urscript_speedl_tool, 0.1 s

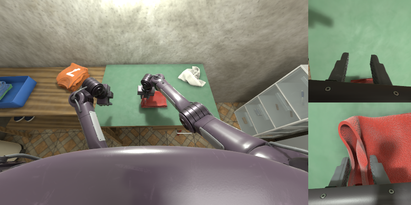R -68 718 453, -16 98 9, 99 16 2, 36. L -268 608 364, 0 97 25, -3 -25 97, 38. Base. Head 0 60. Camera 759, 0 87 50, 100 0 0

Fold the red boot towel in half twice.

speedl(in_tool([-0.004, -0.026, 0.010, 0.16, 0.10, -0.04]), a=5) # right
rq_move(145) # right
speedl(in_tool([0.000, 0.000, 0.000, 0.00, 0.00, 0.00]), a=5) # left
rq_move(168) # left
set_base([0.000, 0.000, 0.00])
set_head([0.00, 0.00])
